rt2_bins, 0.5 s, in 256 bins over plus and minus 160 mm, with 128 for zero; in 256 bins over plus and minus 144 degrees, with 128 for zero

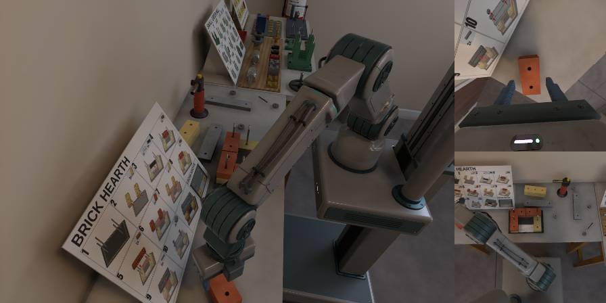R 417 494 87, 0 -1 -100, -77 -63 0, 65. Base. Camera 397 753 683, 8 -73 -68, -98 -17 6

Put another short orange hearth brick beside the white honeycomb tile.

0 128 129 121 128 128 128 104 128 128 128
